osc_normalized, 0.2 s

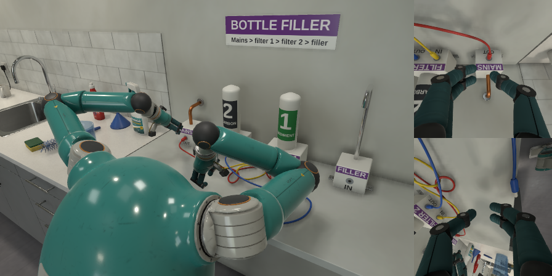R 319 20 94, 35 30 -89, -94 15 -32, 24, tips 0 -21 145, 12 20 147, -12 20 147. L 488 297 140, 69 6 -72, -2 100 6, 23, tips 0 21 145, 12 -19 147, -12 -20 146. Base. Camera -294 -436 628, 72 52 -46, 56 -83 -6

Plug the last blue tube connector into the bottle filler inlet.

[-0.154, -0.019, -0.042, -0.277, 0.224, 0.215, 0.63, 0.000, 0.000, 0.000, 0.000, 0.000, 0.000, 0.000, 0.000, 0.000, 0.000, 0.000, 0.000, 0.000, 0.000, 0.000, 0.63, 0.000, 0.000, 0.000, 0.000, 0.000, 0.000, 0.000, 0.000, 0.000, 0.000, 0.000, 0.000]
